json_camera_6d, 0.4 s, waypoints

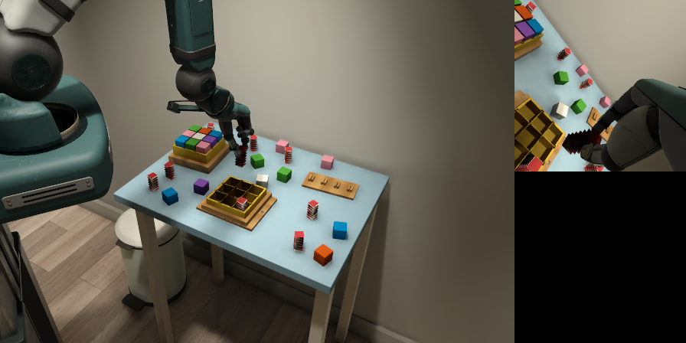R -37 -56 1007, 17 85 50, 49 -52 70, 8, tips 15 31 125, 16 62 126, 7 44 68. Base. Camera 743, 2 -81 -59
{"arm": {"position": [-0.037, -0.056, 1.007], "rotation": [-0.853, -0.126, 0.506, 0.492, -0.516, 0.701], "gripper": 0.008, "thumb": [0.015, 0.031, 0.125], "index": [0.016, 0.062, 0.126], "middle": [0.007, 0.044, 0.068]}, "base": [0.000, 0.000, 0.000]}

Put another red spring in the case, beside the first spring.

{"arm": {"position": [-0.068, 0.006, 1.043], "rotation": [-0.861, -0.144, 0.487, 0.485, -0.517, 0.705], "gripper": 0.000, "thumb": [0.016, 0.036, 0.123], "index": [0.016, 0.057, 0.125], "middle": [0.007, 0.044, 0.068]}, "base": [0.000, 0.000, 0.000]}
